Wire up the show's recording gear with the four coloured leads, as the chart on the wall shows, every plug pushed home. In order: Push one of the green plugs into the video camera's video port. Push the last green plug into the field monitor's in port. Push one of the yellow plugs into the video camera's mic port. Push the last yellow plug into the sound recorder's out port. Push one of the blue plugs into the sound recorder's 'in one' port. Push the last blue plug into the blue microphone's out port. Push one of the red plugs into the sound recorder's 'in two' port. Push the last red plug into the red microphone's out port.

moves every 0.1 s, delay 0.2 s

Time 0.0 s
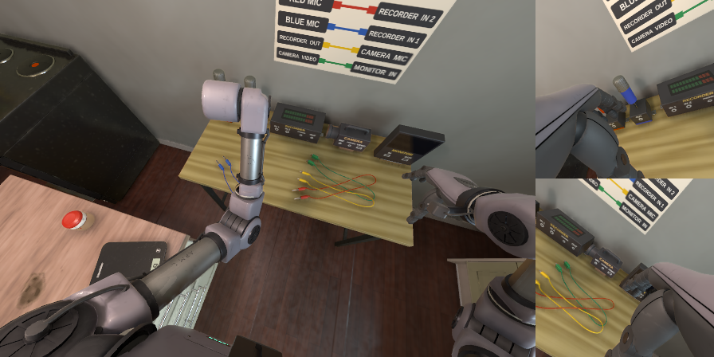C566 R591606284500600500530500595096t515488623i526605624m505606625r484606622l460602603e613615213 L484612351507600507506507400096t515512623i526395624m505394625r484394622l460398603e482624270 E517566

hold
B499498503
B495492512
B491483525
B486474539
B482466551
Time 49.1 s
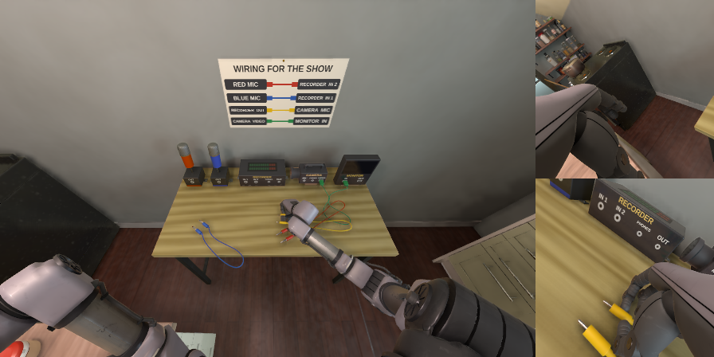C548 R519695362486599497480500598004t515531607i522558609m505544574r489540566l473538560e582651275 L386617269496600509592507461096t515512623i526395624m505394625r484394622l460398603e458629231 E454549

Rt501508498m500500497r500500497l500500497
Rt501509498i499492497m500500497r500500497l500500498
Rm500500497r500500497l500500498
Rt502509497i499492497m500500497r500500497l500500498
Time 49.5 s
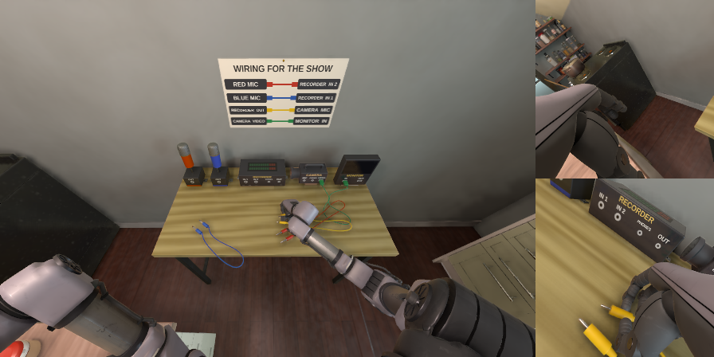C548 R519695362486599497480500598000t515535607i522555608m505544570r489540562l473538556e582651275 L386617269496600509592507461096t515512623i526395624m505394625r484394622l460398603e458629231 E454549

Rt502509497i499491496m500500497r500501497l500501498
R501501499m500500497l500501498
hold
Rt503510496m500500497r500501498l500501498
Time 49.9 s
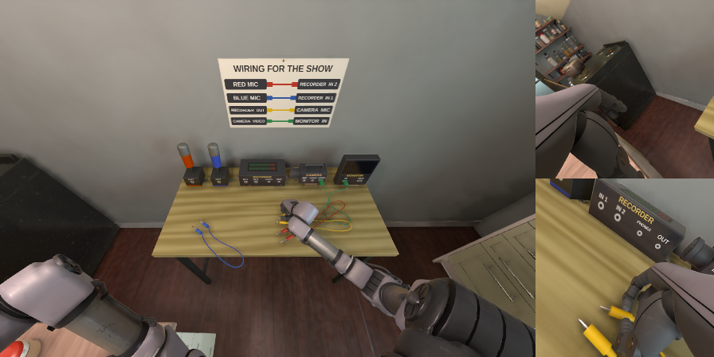C548 R519695362486599497481500598000t514535607i522555609m505544566r488541558l473538553e582651275 L386617269496600509592507461096t515512623i526395624m505394625r484394622l460398603e458629231 E454549

hold
hold
Rm500501499r500501499l500501499
R500500500
R500497500
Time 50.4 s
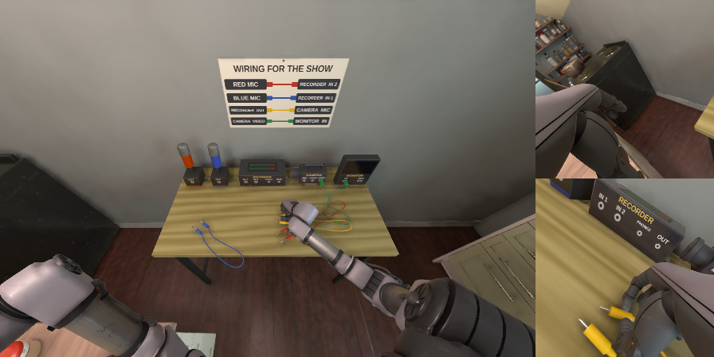C548 R519695361486599497480500598000t514535607i522555609m505544563r488542556l472540551e582651274 L386617269496600509592507461096t515512623i526395624m505394625r484394622l460398603e458629231 E454549

R501488500500502500500
R502477501499506501500
R504470503497510502500
R506467505495514503500
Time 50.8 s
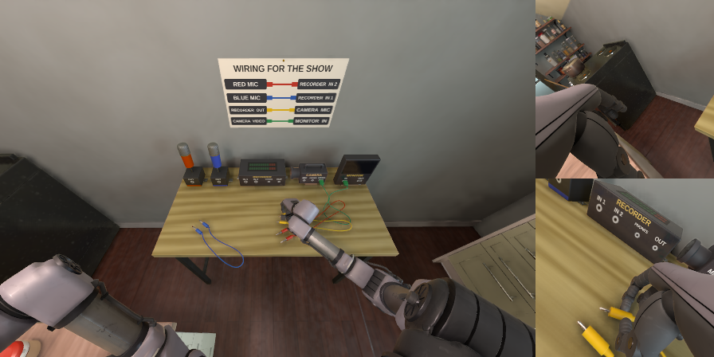C548 R519691361486599497484501599000t514535607i522555609m505545563r488543556l472540551e583650276 L386617269496600509592507461096t515512623i526395624m505394625r484394622l460398603e458629231 E454549

R508472506493516504500
R509481506493517504500
R510490506493518504500
R510495506493519504500
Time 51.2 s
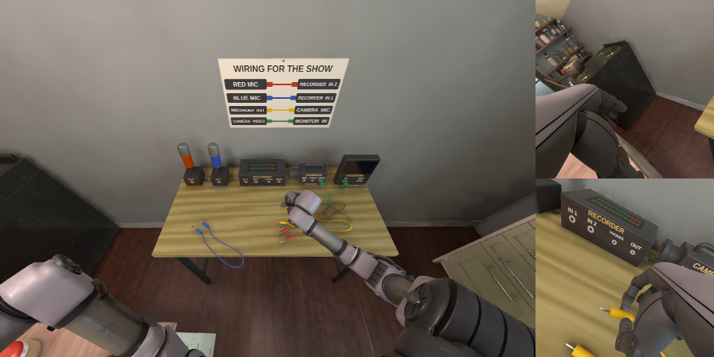C548 R522680363479598493505509599000t514535607i522555609m505545563r488543556l472540551e586647282 L386617269496600509592507461096t515512623i526395624m505394625r484394622l460398603e458629231 E454549

R511497507493519504500
R511498507493519504500
R511498506493518504500
R511498506493518504500
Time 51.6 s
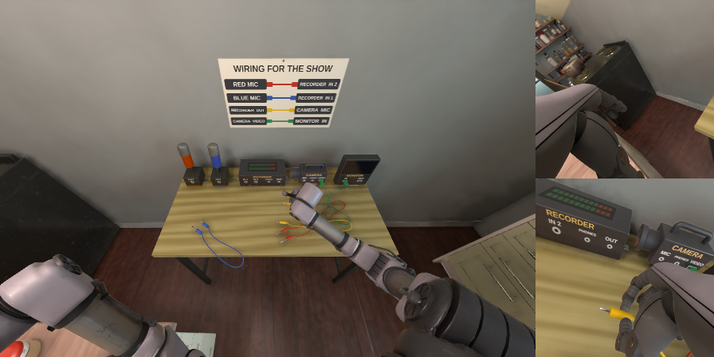C548 R526678366471595490531519593000t514535607i522555609m505545563r488543556l472540551e587644287 L386617269496600509592507461096t515512623i526395624m505394625r484394622l460398603e458629231 E454549

R511498506493518504500
R510498506493518504500
R510498506493518504500
R511498506493518503500
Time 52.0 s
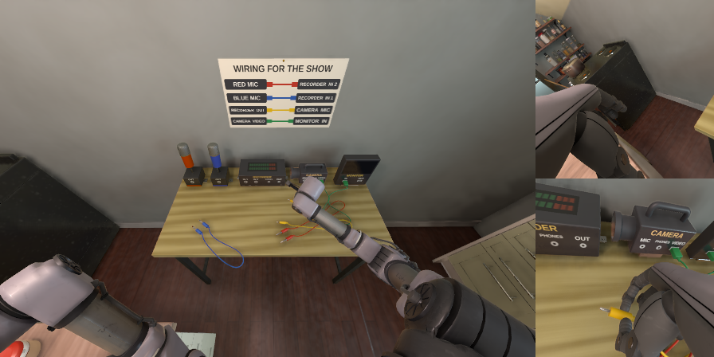C548 R530677368463592489552531580000t514535607i522555609m505545563r488543556l472540551e589641292 L386617269496600509592507461096t515512623i526395624m505394625r484394622l460398603e458629231 E454549

R511498506493519503500
R511497506494519504500
R511497506494518504500
R511498505493518504500
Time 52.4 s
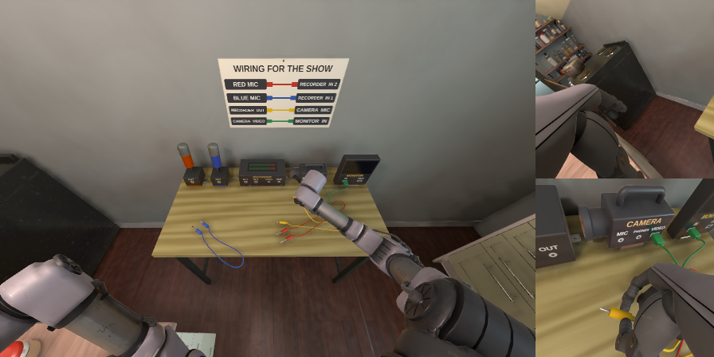C548 R534676371455589492569541560000t514535607i522555609m505545563r488543556l472540551e591637296 L386617269496600509592507461096t515512623i526395624m505394625r484394622l460398603e458629231 E454549

R510498505493518504500
R510498506493518504500
R511498506493518504500
R511497505493518504500
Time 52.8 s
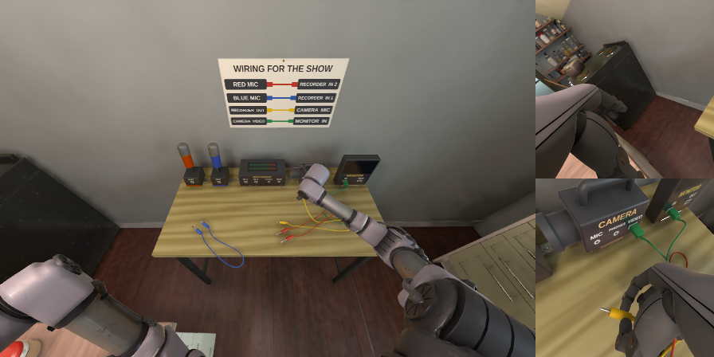C548 R538675373448585496579550536000t514535607i522555609m505545563r488543556l472540551e594632300 L386617269496600509592507461096t515512623i526395624m505394625r484394622l460398603e458629231 E454549

R511497505493518504500
R510498505493518504500
R510499506494518504500
R509500506494518504500
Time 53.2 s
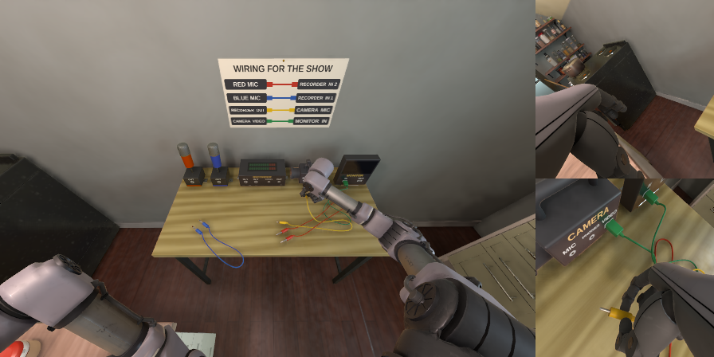C548 R543674376443582502582557509000t514535607i522555609m505545563r488543556l472540551e597627304 L386617269496600509592507461096t515512623i526395624m505394625r484394622l460398603e458629231 E454549

R508505506493518504500
R506512508493517504500
R503517508494514503500
R501516506496510502500
